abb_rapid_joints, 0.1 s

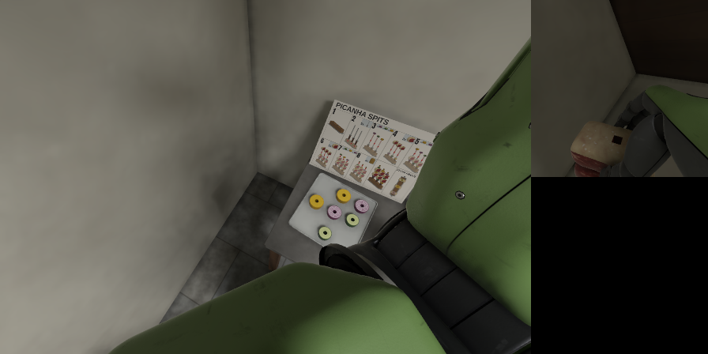R joints 160 6 52 -112 -9, 257 -224 1300, 89 -8 -45, 45 2 89, 48, tips 16 11 125, 22 74 126, 3 75 126, -12 73 122. Torso joints 891. Base. Camera 112 -27 909, 46 -20 -87, -40 -92 0
MoveAbsJ [159.6,5.8,52.4,-111.7,-8.8], vmax, fine, tool0;
g_MoveTo 48.2;
Set_thumb [15.7,11.3,124.6];
Set_index [21.6,74.3,125.7];
Set_middle [3.4,74.6,125.9];
Set_ring [-12.0,73.4,121.8];
Set_torso [891.0];
Set_base [0.0,0.0,0.0];

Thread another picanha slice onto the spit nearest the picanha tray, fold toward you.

MoveAbsJ [159.8,5.8,52.3,-111.6,-8.8], vmax, fine, tool0;
g_MoveTo 33.1;
Set_thumb [14.7,26.4,122.6];
Set_index [20.9,67.9,124.2];
Set_middle [3.5,73.2,125.6];
Set_ring [-11.8,71.0,121.4];
Set_base [0.0,0.0,-7.4];
